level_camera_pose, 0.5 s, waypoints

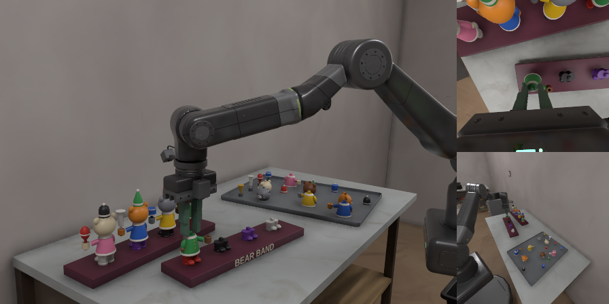R -74 354 879, 0 100 0, 70 0 72, 20. Base. Camera 458, 0 21 98, 100 -2 0
R482588470500600500570500572020 B500500500

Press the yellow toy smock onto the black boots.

R494582486500600500568500573020
